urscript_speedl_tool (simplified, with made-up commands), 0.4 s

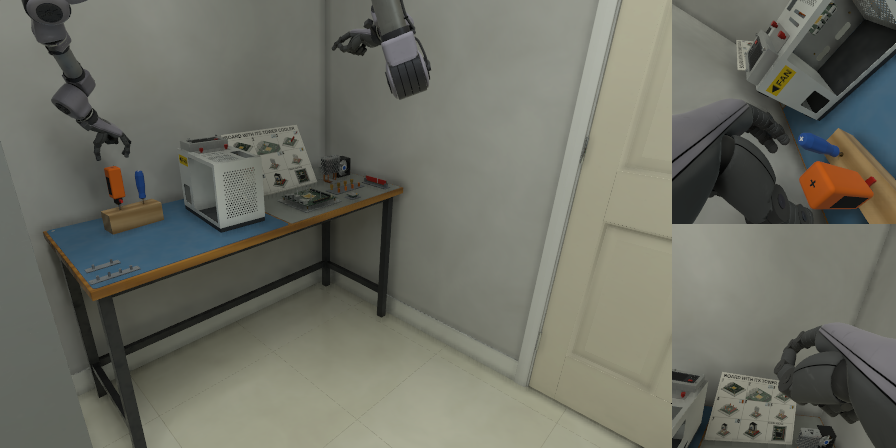R 24 22 1470, -57 79 21, -35 -47 81, 0, tips 33 78 95, 26 110 121, 5 40 64, -11 38 58, -27 36 55. L -761 331 1396, -23 95 21, -67 0 -74, 72, tips 15 -3 124, 24 -90 125, 5 -90 125, -11 -40 66, -27 -37 59. Base. Camera 1353, 0 38 92, 100 -1 0

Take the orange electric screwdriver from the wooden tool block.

right: speedl(in_tool([0.000, 0.000, 0.000, 0.00, 0.00, 0.00]), a=5)
right: rq_move(255)
right: set_thumb([0.000, 0.000, 0.000])
right: set_index([0.000, 0.000, 0.000])
right: set_middle([0.000, 0.000, 0.000])
right: set_ring([0.000, 0.000, 0.000])
right: set_little([0.000, 0.000, 0.000])
left: speedl(in_tool([0.006, 0.015, 0.036, -0.01, 0.00, -0.02]), a=5)
left: rq_move(64)
left: set_thumb([0.000, 0.000, 0.000])
left: set_index([0.000, 0.000, 0.000])
left: set_middle([0.000, 0.000, 0.000])
left: set_ring([0.000, 0.000, 0.000])
left: set_little([0.000, 0.000, 0.000])
set_base([0.000, 0.000, 0.000])
